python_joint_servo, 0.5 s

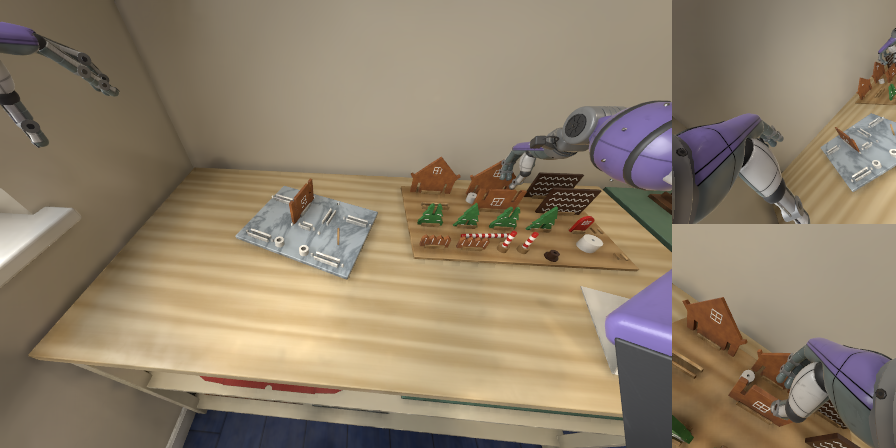R joints 77 82 -59 55 89 -44 1, 462 -698 121, 0 0 -100, 87 -49 0, 26, tips 15 26 125, 23 67 126, 7 67 126, -10 41 66. L joints 107 33 -39 70 82 -80 -21, 650 151 374, 17 -20 -97, -63 74 -26, 96, tips 15 12 123, 21 -106 124, 4 -106 125, -13 -107 122. Torso joints 428. Base. Camera 161 -34 512, 64 -30 -71, -43 -91 0
right.servo_j([1.347, 1.433, -1.024, 0.960, 1.560, -0.769, 0.023])
right.gripper.move(0.026)
right.move_thumb(0.015, 0.026, 0.125)
right.move_index(0.023, 0.067, 0.126)
right.move_middle(0.007, 0.067, 0.126)
right.move_ring(-0.010, 0.041, 0.066)
left.servo_j([1.861, 0.570, -0.679, 1.219, 1.435, -1.395, -0.361])
left.gripper.move(0.096)
left.move_thumb(0.015, 0.012, 0.123)
left.move_index(0.021, -0.106, 0.124)
left.move_middle(0.004, -0.106, 0.125)
left.move_ring(-0.013, -0.107, 0.122)
torso.move(0.428)
base.move(0.000, 0.000, 0.000)

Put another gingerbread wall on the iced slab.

right.servo_j([1.271, 1.391, -1.037, 0.910, 1.609, -0.680, -0.008])
right.gripper.move(0.021)
right.move_thumb(0.015, 0.030, 0.125)
right.move_index(0.023, 0.063, 0.126)
right.move_middle(0.007, 0.063, 0.126)
